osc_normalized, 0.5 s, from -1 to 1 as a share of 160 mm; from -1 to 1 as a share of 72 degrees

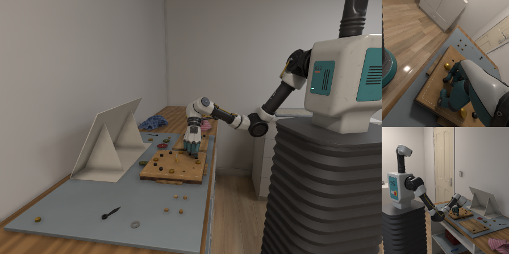R 449 -227 42, 2 3 -100, 26 96 3, 12, tips 17 27 106, 18 65 103, 6 43 74, -10 40 66, -21 39 59. Base. Camera 635 620 434, -18 -94 -28, -98 19 0

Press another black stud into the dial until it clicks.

[0.001, -0.001, 0.100, 0.000, 0.000, 0.000, 0.69, 0.000, 0.000, 0.000, 0.000, 0.002, 0.006, 0.000, 0.000, 0.000, 0.000, 0.000, 0.000, 0.000, 0.000, 0.000, 0.000, 0.000, 0.000]
